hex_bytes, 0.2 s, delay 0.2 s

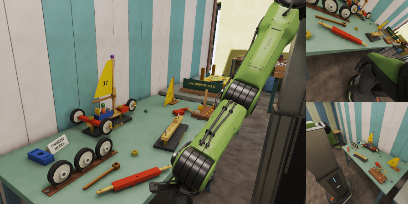R 90 453 427, 11 99 -10, -5 11 99, 48, tips 15 15 124, 23 78 126, 6 78 125, -10 40 66. Base. Camera 493, 1 31 95, 100 -3 0

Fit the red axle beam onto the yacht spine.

91D9DD77779984C6E27FA800800800800800800800800800800800800800800800
